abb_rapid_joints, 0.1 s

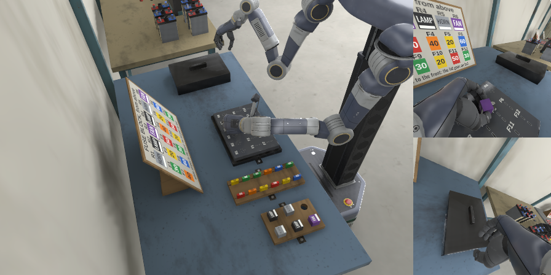R joints 19 27 29 117 -3 -105 -17, 383 -450 167, 0 1 -100, 83 -56 0, 30, tips 15 25 124, 21 69 125, 4 69 125, -12 70 122, -28 72 109. L joints -20 21 9 81 44 -73 -4, 478 -65 63, -32 -61 -72, -89 46 0, 26, tips 15 -25 124, 23 -66 125, 6 -65 126, -10 -40 66, -21 -39 60. Torso joints 589. Base. Camera 785 795 993, -13 -65 -75, -95 29 -8
T_ROB_R: MoveAbsJ [18.8,26.8,29.1,117.3,-3.4,-105.0,-17.0], vmax, fine, tool0;
T_ROB_R: g_MoveTo 29.9;
T_ROB_R: Set_thumb [14.9,24.5,124.3];
T_ROB_R: Set_index [21.0,69.4,125.3];
T_ROB_R: Set_middle [4.1,69.5,125.2];
T_ROB_R: Set_ring [-12.4,70.1,121.7];
T_ROB_R: Set_little [-27.8,72.1,109.1];
T_ROB_L: MoveAbsJ [-19.8,21.0,9.2,80.6,44.3,-73.1,-4.2], vmax, fine, tool0;
T_ROB_L: g_MoveTo 25.9;
T_ROB_L: Set_thumb [15.3,-24.9,124.3];
T_ROB_L: Set_index [23.4,-66.4,125.3];
T_ROB_L: Set_middle [6.0,-65.3,125.8];
T_ROB_L: Set_ring [-9.7,-40.4,66.1];
T_ROB_L: Set_little [-21.2,-39.1,60.0];
Set_torso [589.3];
Set_base [0.0,0.0,0.0];

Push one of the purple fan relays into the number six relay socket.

T_ROB_R: g_MoveTo 30.3;
T_ROB_R: Set_thumb [15.0,24.2,124.4];
T_ROB_R: Set_index [20.9,69.6,125.6];
T_ROB_R: Set_middle [4.1,69.9,125.3];
T_ROB_R: Set_ring [-12.5,70.1,121.8];
T_ROB_R: Set_little [-27.8,72.0,109.1];
T_ROB_L: g_MoveTo 24.8;
T_ROB_L: Set_thumb [15.3,-25.8,124.2];
T_ROB_L: Set_index [23.3,-62.7,125.3];
T_ROB_L: Set_middle [6.1,-64.4,125.2];
T_ROB_L: Set_ring [-9.7,-40.5,66.3];
T_ROB_L: Set_little [-20.9,-38.4,59.5];
Set_base [-0.1,0.0,0.0];
